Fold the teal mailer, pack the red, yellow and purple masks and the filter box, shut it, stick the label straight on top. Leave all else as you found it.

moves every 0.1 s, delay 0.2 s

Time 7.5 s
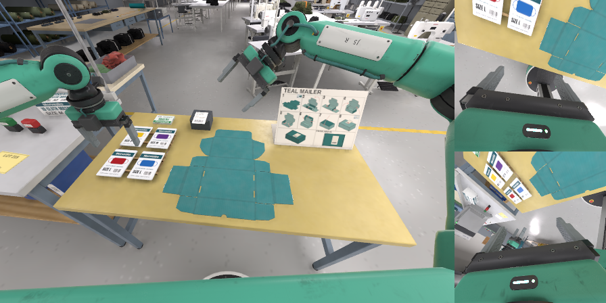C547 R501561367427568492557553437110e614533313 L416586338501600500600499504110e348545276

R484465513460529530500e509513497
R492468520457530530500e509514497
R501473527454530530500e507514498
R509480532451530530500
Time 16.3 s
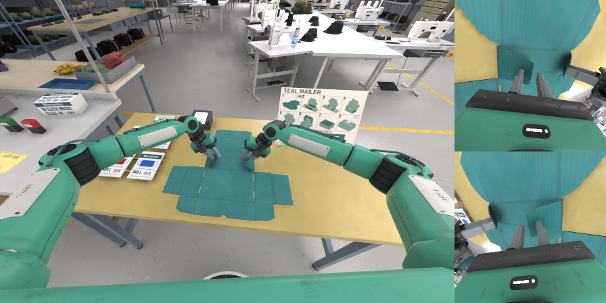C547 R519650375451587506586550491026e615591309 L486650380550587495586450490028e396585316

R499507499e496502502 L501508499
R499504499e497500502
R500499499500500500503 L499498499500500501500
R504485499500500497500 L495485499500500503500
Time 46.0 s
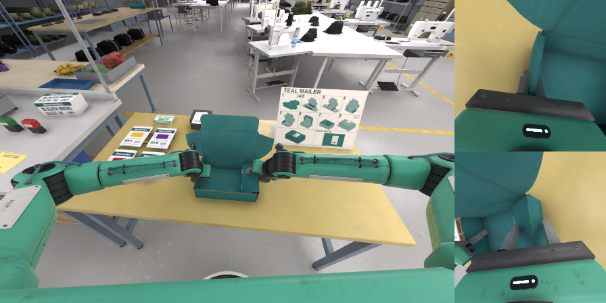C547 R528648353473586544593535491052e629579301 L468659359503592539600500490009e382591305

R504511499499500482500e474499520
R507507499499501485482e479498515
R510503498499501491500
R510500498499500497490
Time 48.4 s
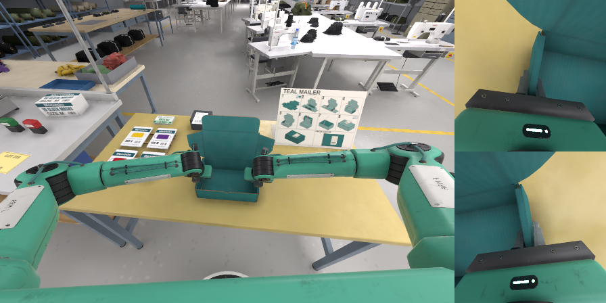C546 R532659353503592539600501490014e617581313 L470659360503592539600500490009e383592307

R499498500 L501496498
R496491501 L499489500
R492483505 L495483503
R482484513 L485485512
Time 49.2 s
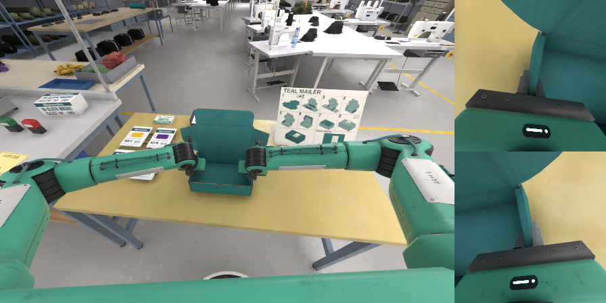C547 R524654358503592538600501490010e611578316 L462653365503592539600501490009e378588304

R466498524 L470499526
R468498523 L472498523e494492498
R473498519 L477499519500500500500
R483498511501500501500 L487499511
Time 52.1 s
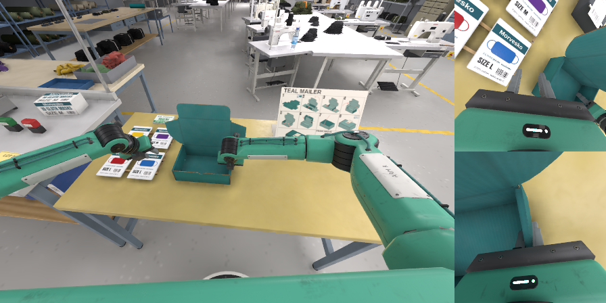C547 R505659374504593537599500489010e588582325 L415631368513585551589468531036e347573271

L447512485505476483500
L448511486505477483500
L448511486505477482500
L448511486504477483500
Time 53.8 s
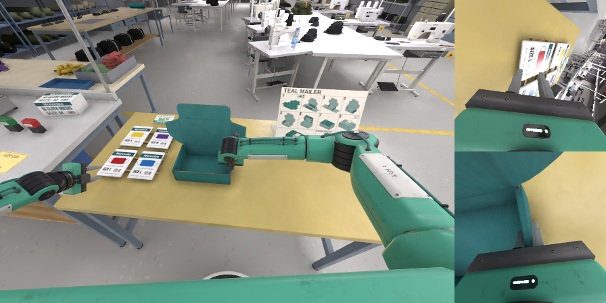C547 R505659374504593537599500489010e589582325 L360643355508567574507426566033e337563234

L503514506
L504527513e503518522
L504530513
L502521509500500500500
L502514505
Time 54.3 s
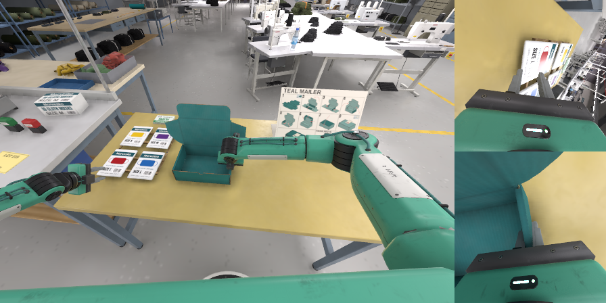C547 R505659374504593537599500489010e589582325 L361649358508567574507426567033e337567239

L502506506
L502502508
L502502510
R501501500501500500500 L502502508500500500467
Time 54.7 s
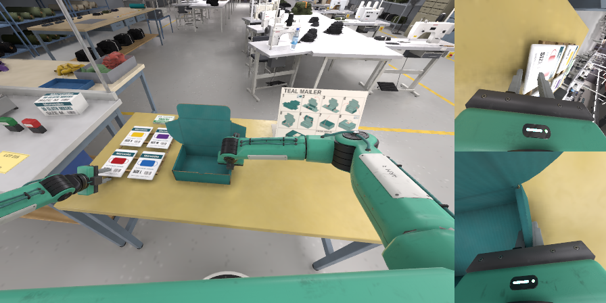C547 R505659374504593537599500489010e589582325 L362655361508567574507426567033e338571243

hold
hold
hold
L501498497500500500500
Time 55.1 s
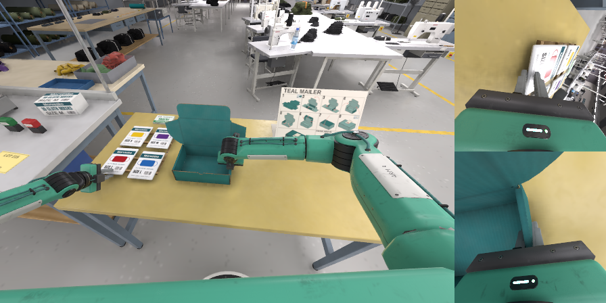C547 R505659374504593537599500489010e589582325 L362656364508567573507426567017e339572246

L500495498503500500500
L500489499505500499500
L501485500507500499500
L501483501508500499500
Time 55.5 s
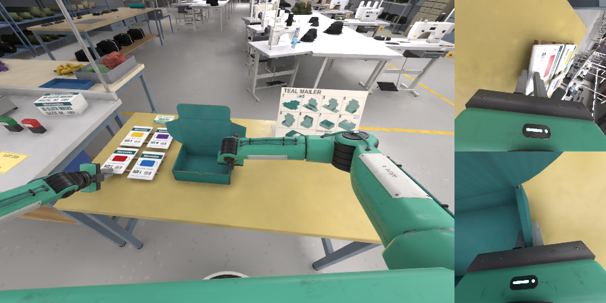C547 R505659374504593537599500489010e589582325 L362655364508565576508424564014e339572244

L502482502509500499500
L501480503510499499500
L502480504511499498500e503520487
L501479504510500499500e503520486
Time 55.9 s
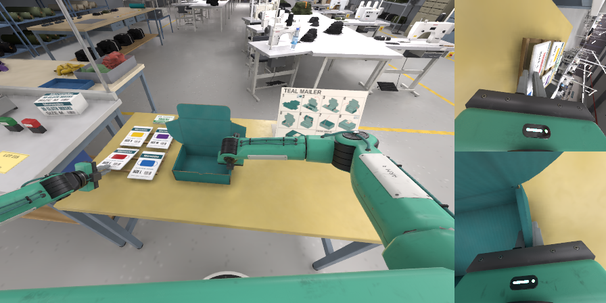C547 R505659374504593537599500489010e589582325 L362648365510555583507417555011e338573240

L499471502507500499500e500503490
L499464500e497486495
L501473499
L502489499
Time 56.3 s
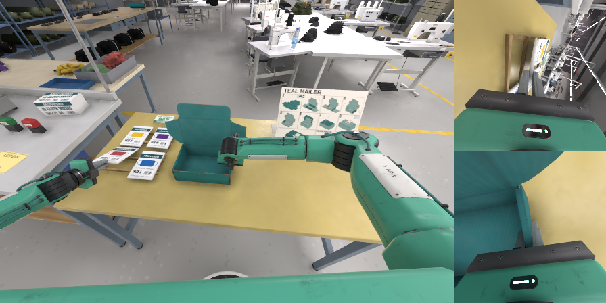C547 R505659374504593537599500489010e589582325 L363641367510545589505411545008e339578235

hold
hold
hold
Le501505500
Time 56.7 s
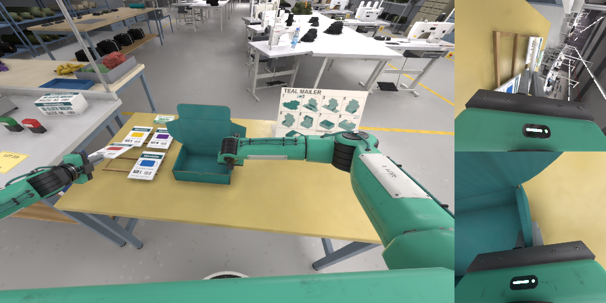C547 R505659374504593537599500489010e589582325 L362633368511544589505410543008e338574234

Le502510499
Le502512497
Le502512495
L501499498500500501500e503514496
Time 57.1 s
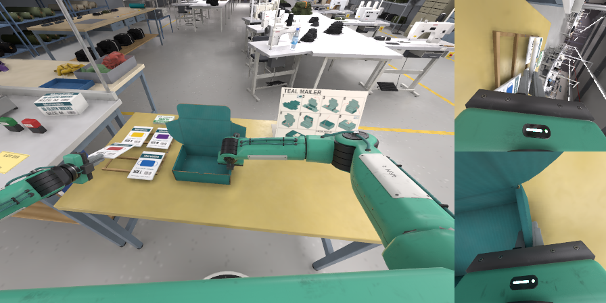C547 R505659374504593537599500489010e589582325 L362633368511544589505410543008e338575233

Le504516496
Le504516496
Le505518497
L500498499e506520496
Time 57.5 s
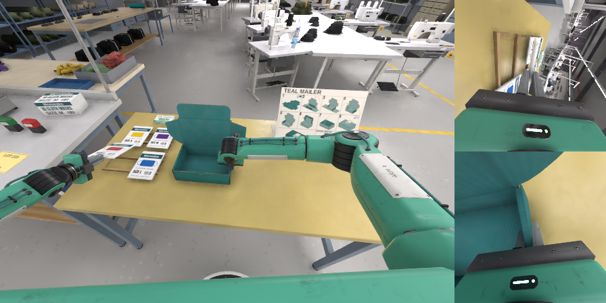C547 R505659374504593537599500489010e589582325 L362633368510544589505410543008e339580231

Le507522495
Le509526495
Le510527495
L501498498e513531495
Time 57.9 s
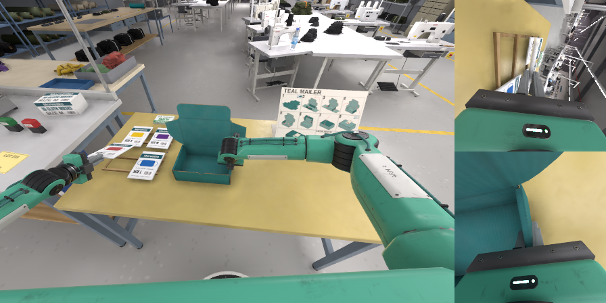C547 R505659374504593537599500489010e589582325 L362633368510544589505410543008e341588229

Le516535495
Le520540497
L500499499e524542499
L493493499500501500500e515525500
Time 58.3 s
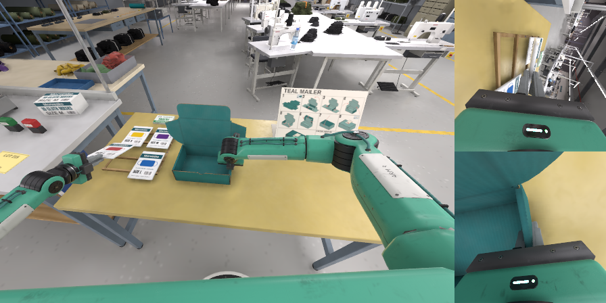C547 R505659374504593537599500489010e589582325 L362633367510544589505410544008e346600226

L481483498500504500500e494489501
L471474497500508500500e483471502
L469467496500512501500e486475505
L483468495500515501500
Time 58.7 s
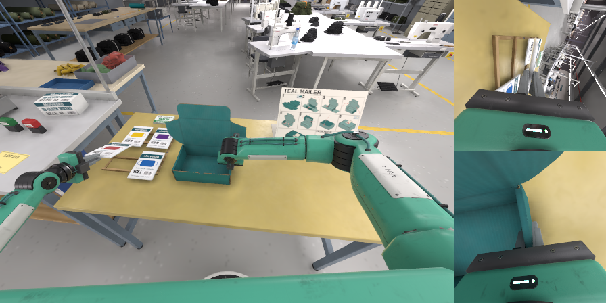C547 R505659374504593537599500489010e589582325 L360631367512544589505410543008e351608225

L508474494500518500500
L530483493500519500500
L544489492501520500500
L551493491500520500500
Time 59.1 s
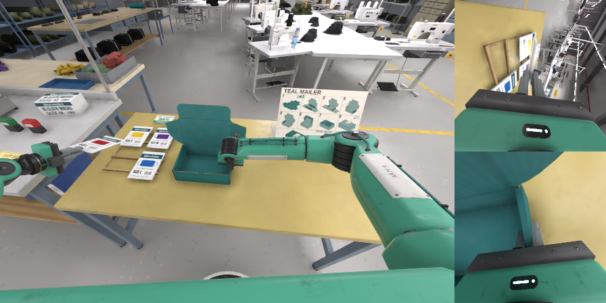C547 R506659374504593537599500489010e589582325 L351619366527544585514410542008e347601227

L552494492500520500500
L553494491500520501500
L552494491500520500500
L552494491500520500500
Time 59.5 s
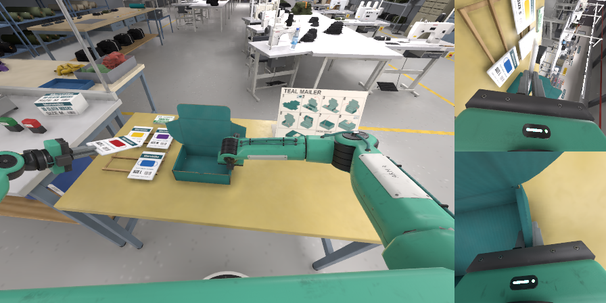C547 R505659374504593537599500489010e589582325 L369616363550545574525411537008e348604230

L551495493500520500500
L551495496500520501500
L550496501500520501500
L550496507500520501500
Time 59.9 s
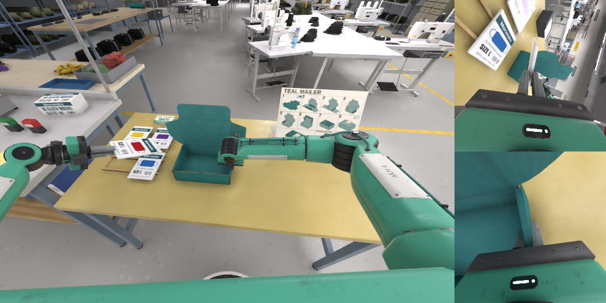C547 R505659374504593537599500489010e589582325 L393614359571545554536411527008e350607238

L549498512499520501500
L549498517499519502500
L548499520500519502500
L548500520500519502500
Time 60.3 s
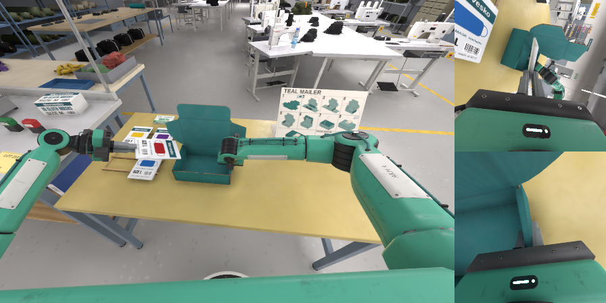C547 R505659374504593537599500489010e589582325 L414613362583546531544411516008e356611255

L549503521500519502500
L546510520500517503500
L541523518500514504500
L536534514500509504500
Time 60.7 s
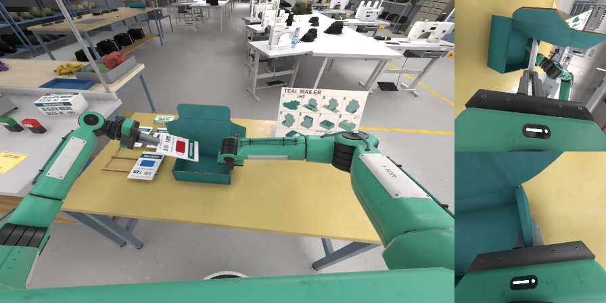C547 R505659374504593537599500489010e588582325 L434614370587549506549413503008e370613278

L535539507500504504500
L533536501
L530530498
L525521497501500500507
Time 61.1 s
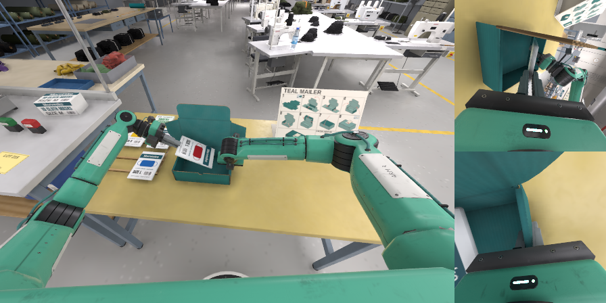C547 R505659373504593537599500489010e588582325 L450626376584554493553416496008e383614290

L521513497
L516507498
L514506498
L510507498500500503510
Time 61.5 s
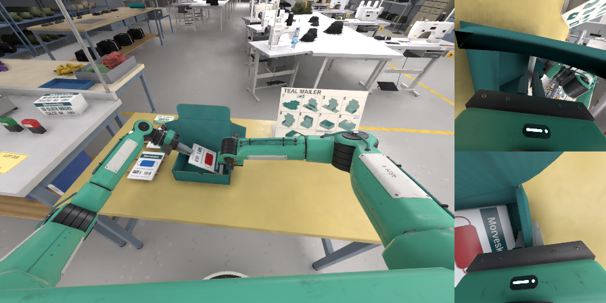C547 R505659373504593537599500489010e588582325 L460637375584554493554416495008e389619290

L503508499500500508500
L498509500501500513508
L496512500501500517500
L496514499502500519508
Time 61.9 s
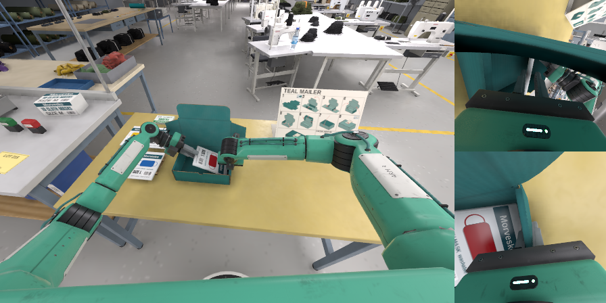C547 R505659373504593537599500489010e588582325 L464640375581559493558419495019e390620291

L496516499502500520500
L497516499502500520508
L498516500501500519500
L499515500501499519508e505489513
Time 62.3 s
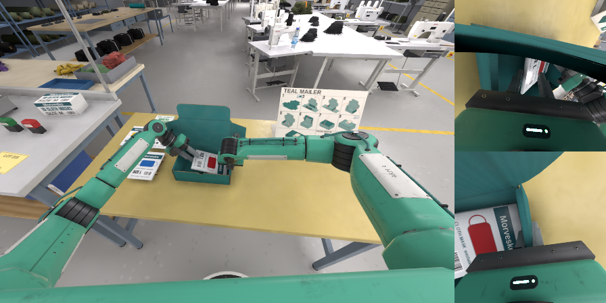C547 R505659373504593537599500489010e588582325 L462646375563577495577437493034e389616294

L499515499501499519500
L498513499502500518500
L497511499502500517500
L495505500501500514500
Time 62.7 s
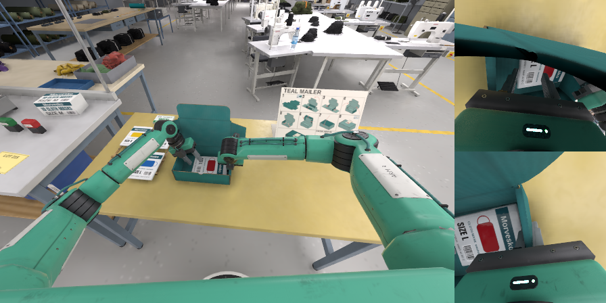C547 R505659373504593537599500489010e588582325 L461653375540592497592460493050e391612298

L492494500501500510500
L491488500501500507500
L494492499
hold
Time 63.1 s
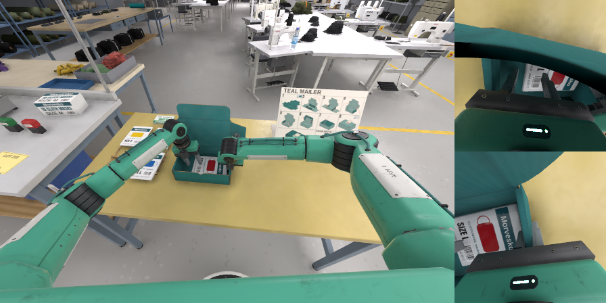C547 R505659373504593537599500489010e588582325 L459656376522598498597478492050e392609302

hold
hold
L500480495
L499460491
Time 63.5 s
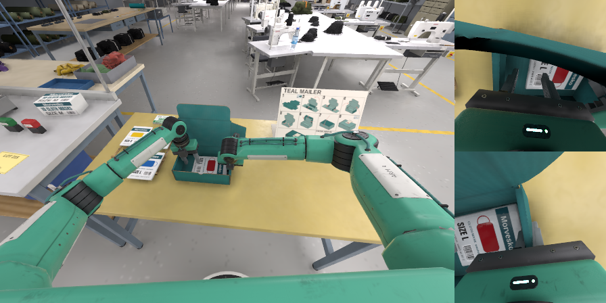C547 R505659373504593537599500489010e588582325 L457653376517598499598483492050e392608302

L494445489501496499500
L487445489501491498496
L476459495503482496500
L466479501505473494497e471498480
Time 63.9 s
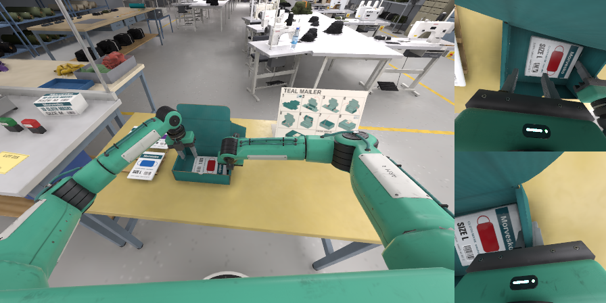C547 R505659373504593537599500489010e588582325 L456640373518598500598482494050e388604302

L461492505505469493500e470503473
L460494506506468492500e473504472
L461495506506468492500
L460496506506468493495
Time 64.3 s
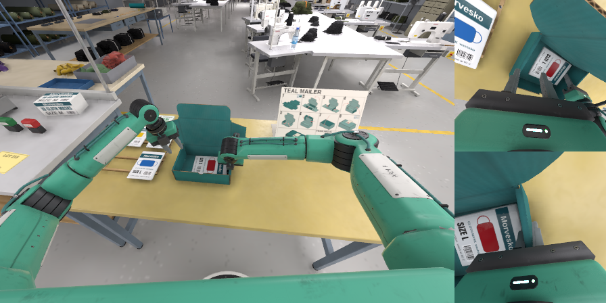C547 R505659373504593537599500489010e588582325 L444628373523596513593474526043e377602295

L460496507506469493500
L460499510506469493497
L461509520507469493500
L463520531506469493500
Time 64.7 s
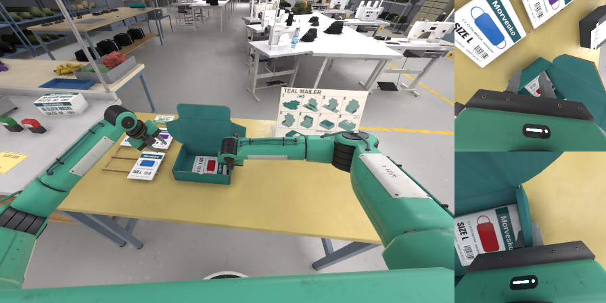C547 R505659373504593537599500489010e588582325 L425627377523591535565459564035e367604283

L466529540506471493500
L471533543505474494497
L476531538504478496500e518512512
L482524530504483497500
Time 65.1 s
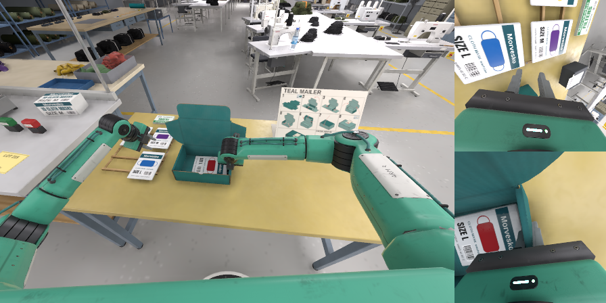C547 R505659374504593537599500489010e588582325 L409636391513586550528448581032e367609279

L490513517503490499500
L497504505
hold
hold
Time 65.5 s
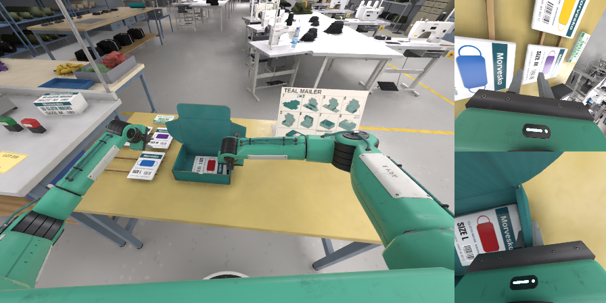C547 R505659373504593537599500489010e588582325 L402644401506583555508444583032e373613282

L504513506498500500500
L506526512497499500500
L506529512
L503522507500499500500
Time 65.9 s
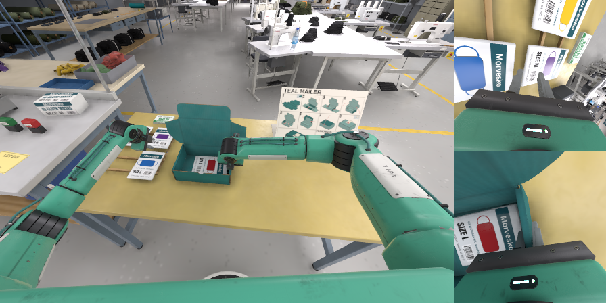C547 R505659374504593537599500489010e589582325 L403648403506584554508446584032e374613283

L501512504507499500500
L501503505515500499500
L500498506519500499500
L501497507518500499500
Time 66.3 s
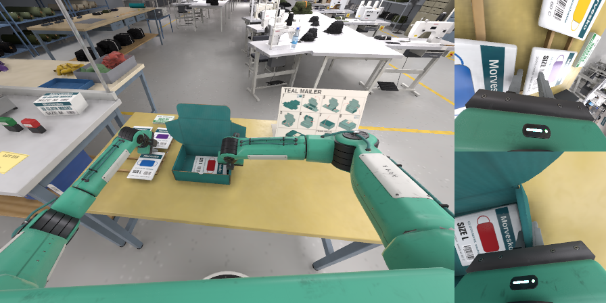C547 R505659373504593537599500489010e588582325 L404656406505581558507441581033e379617285

L501498505512500499500
R501501500 L501499503505500499468
hold
hold
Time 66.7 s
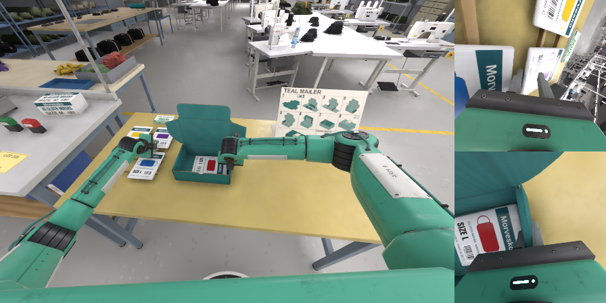C547 R505659374504593537599500489010e588582325 L404655409507567574506426567032e378622278

hold
L501497499502500500500e499498500
L501492499504500499500
L501487501506500499500
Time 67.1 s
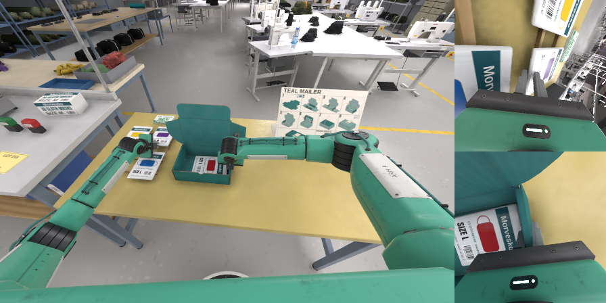C547 R505659374504593537599500489010e588582325 L404655409507566575506425566015e378622278

L501484502508500499500
L501482503509500499500
L501480503510500499500
L501480504510500499500
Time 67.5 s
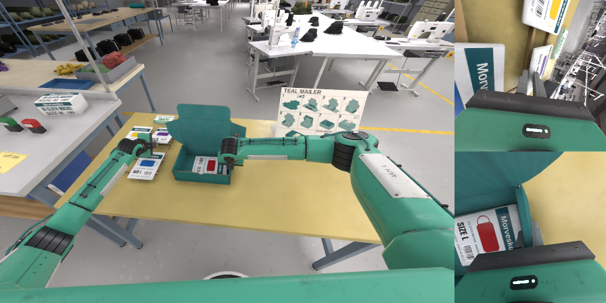C547 R505659374504593537599500489010e588582325 L404651410507559580505420559012e377623275

L501479506510500499500
L501474505508499499500e500499502
L501466502
L501467500502500500500
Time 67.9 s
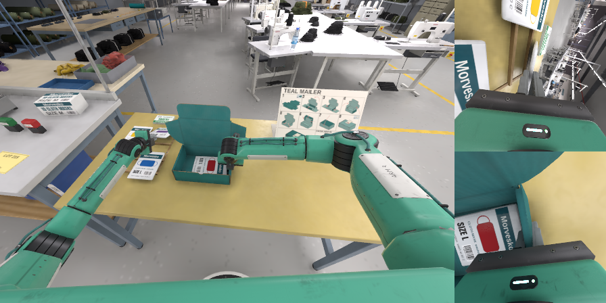C547 R505659373504593537599500489010e588582325 L404642412508546588504411546008e378624273

L500481499
hold
hold
hold
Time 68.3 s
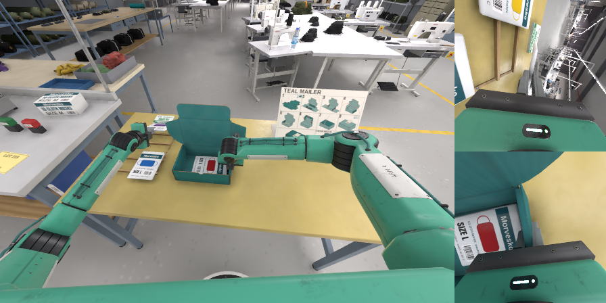C547 R505659374504593537599500489010e588582325 L404632413508544590503410544008e376622274

L496494481500502501500
L491488462500503501500
L487483450500504500500e464486460
L486482447500505500500e461479456
L486483446500505500500e462474454
